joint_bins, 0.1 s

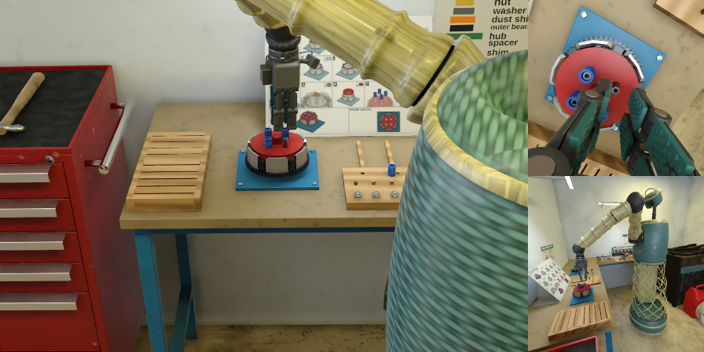R joints 118 2 -59 105 68 -55 58, 562 -671 149, 1 0 -100, -50 87 0, 21. Torso joints 725. Base. Camera 103 688 895, 30 -80 -53, -94 -34 -3

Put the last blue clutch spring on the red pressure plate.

130 131 128 131 127 131 110 57 128 128 128 128
